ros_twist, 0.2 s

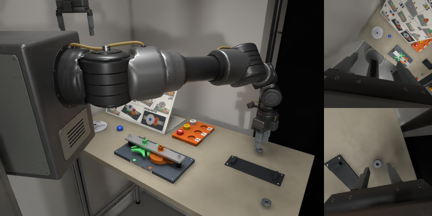R 492 -698 47, 0 0 -100, 74 -68 0, 48. L 539 50 470, 0 0 -100, 0 -100 0, 110. Base. Camera -363 -446 586, 89 16 -42, 17 -99 -2

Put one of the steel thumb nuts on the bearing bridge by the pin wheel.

right_twist: {linear: {x: 0.001, y: -0.002, z: -0.001}, angular: {x: 0.00, y: 0.00, z: 0.00}}
right_gripper: {position: 0.048}
left_twist: {linear: {x: 0.000, y: 0.000, z: 0.000}, angular: {x: 0.00, y: 0.00, z: 0.00}}
left_gripper: {position: 0.110}
cmd_vel: {linear: {x: 0.000, y: 0.000}, angular: {z: 0.00}}
